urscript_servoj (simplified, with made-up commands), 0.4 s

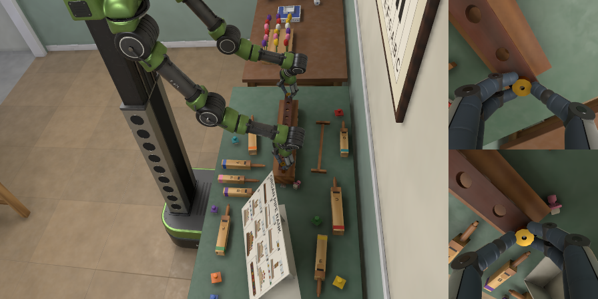R joints 1 24 47 25 -103 38, 530 -181 124, 0 -1 -100, 76 -65 0, 14, tips 0 -17 143, 12 13 145, -12 15 146. L joints 1 24 47 -24 -103 -38, 529 275 124, 0 -1 -100, -79 61 -1, 14, tips 0 16 143, 12 -15 145, -12 -14 145. Torso joints 838. Base. Camera 633 -1222 1481, -21 62 -76, 98 16 -14
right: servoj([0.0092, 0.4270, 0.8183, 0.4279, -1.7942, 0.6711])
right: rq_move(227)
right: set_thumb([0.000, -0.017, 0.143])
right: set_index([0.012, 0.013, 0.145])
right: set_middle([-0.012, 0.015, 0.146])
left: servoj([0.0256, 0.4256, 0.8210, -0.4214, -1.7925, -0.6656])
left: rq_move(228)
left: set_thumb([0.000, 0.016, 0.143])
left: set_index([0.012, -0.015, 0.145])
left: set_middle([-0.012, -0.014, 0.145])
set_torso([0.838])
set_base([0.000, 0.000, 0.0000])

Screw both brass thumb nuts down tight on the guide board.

right: servoj([0.0686, 0.2059, 1.1434, 0.7187, -1.3436, 1.4907])
right: rq_move(254)
right: set_thumb([0.000, 0.007, 0.132])
right: set_index([0.012, -0.004, 0.138])
right: set_middle([-0.012, -0.004, 0.138])
left: servoj([-0.0370, 0.2057, 1.1426, -0.7201, -1.3442, -1.4798])
left: rq_move(255)
left: set_thumb([0.000, -0.009, 0.131])
left: set_index([0.012, 0.005, 0.136])
left: set_middle([-0.012, 0.007, 0.135])
set_base([0.000, 0.000, -0.0004])
